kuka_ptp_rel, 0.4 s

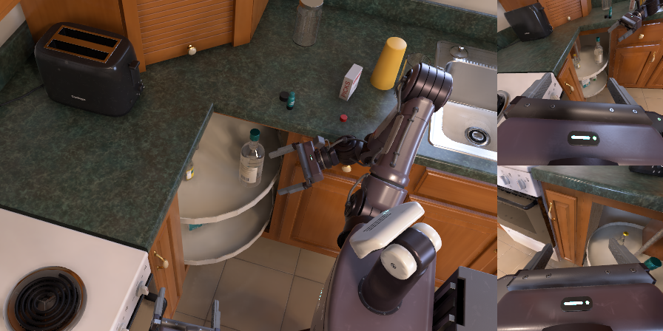R joints 12 132 -94 129 56 26 -108, 315 -425 355, 83 37 -41, 46 -88 13, 110. L joints 26 70 -23 136 -37 15 -123, 408 46 462, 26 -91 -31, -94 -17 -29, 110. Torso joints 601. Camera 237 407 1494, 12 -59 -80, -96 -28 6

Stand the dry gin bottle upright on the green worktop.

R: PTP_REL {A1 2.05, A2 -5.70, A3 -2.71, A4 2.89, A5 -0.99, A6 -18.28, A7 0.16}
